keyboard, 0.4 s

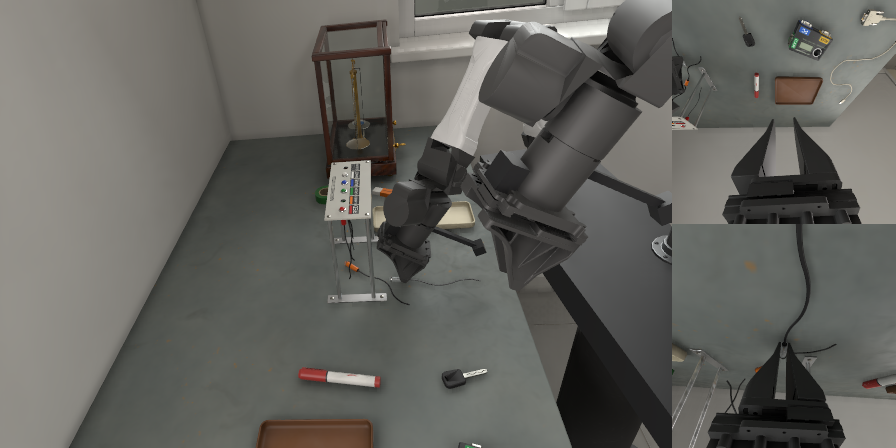R 71 651 707, -50 86 6, -11 0 -99, 9. L 153 355 378, -50 87 -4, 9 1 -100, 25. Camera 1445, -6 58 81, 99 11 0

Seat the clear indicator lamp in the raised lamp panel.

R> d4 r4 w4 e3 x4
